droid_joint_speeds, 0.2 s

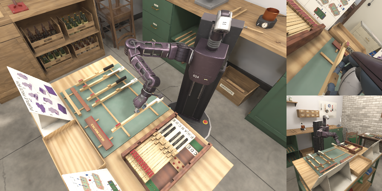R joints 112 65 -119 128 54 -78 93, 461 -256 106, 0 -2 -100, 91 -41 0, 11, tips 14 22 91, 15 54 92, 6 38 54, -8 35 49, -18 34 44. Torso joints 561. Base. Camera 967 8 967, -56 -27 -78, -44 90 0

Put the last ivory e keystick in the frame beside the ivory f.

[0.17, -1.00, -0.30, -0.36, 0.24, 0.13, 0.65, 1.00, 0.000, 0.000, 0.000, 0.000, 0.000, 0.000, 0.000, 0.000, 0.000, 0.000, 0.000, 0.000, 0.000, 0.000, 0.000, -0.002, 0.000, 0.000, 0.00]
